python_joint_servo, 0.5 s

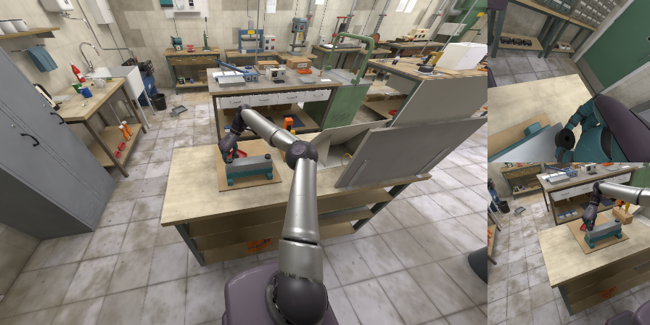R joints 20 68 64 45 -20 97 -102, 621 94 154, 0 2 -100, -55 84 1, 13, tips 15 27 124, 15 66 125, 7 45 63, -10 42 56, -22 42 51. Torso joints 678. Base. Camera 24 138 707, 71 -14 -69, -19 -98 0
arm.servo_j([0.356, 1.179, 1.125, 0.790, -0.341, 1.696, -1.775])
arm.gripper.move(0.013)
arm.move_thumb(0.015, 0.027, 0.124)
arm.move_index(0.015, 0.066, 0.125)
arm.move_middle(0.007, 0.045, 0.063)
arm.move_ring(-0.010, 0.042, 0.056)
arm.move_little(-0.022, 0.042, 0.051)
torso.move(0.678)
base.move(0.000, 0.000, 0.000)

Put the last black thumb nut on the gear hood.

arm.servo_j([0.389, 1.162, 1.117, 0.851, -0.324, 1.611, -1.697])
arm.gripper.move(0.000)
arm.move_thumb(0.016, 0.040, 0.120)
arm.move_index(0.017, 0.052, 0.121)
arm.move_middle(0.007, 0.044, 0.063)
arm.move_ring(-0.010, 0.042, 0.057)
arm.move_little(-0.021, 0.041, 0.051)
